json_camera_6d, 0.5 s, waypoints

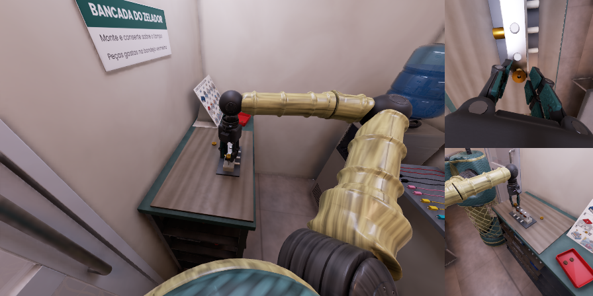R 29 27 657, -1 79 61, 86 32 -40, 37. Head -34 38. Camera 544, 0 -79 -62
{"arm": {"position": [0.029, 0.027, 0.657], "rotation": [0.509, -0.526, 0.681, 0.861, 0.316, -0.399], "gripper": 0.037}, "head": [-0.595, 0.662]}

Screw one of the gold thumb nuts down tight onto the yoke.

{"arm": {"position": [0.029, 0.027, 0.656], "rotation": [-0.487, -0.540, 0.687, 0.873, -0.296, 0.387], "gripper": 0.037}, "head": [-0.594, 0.662]}
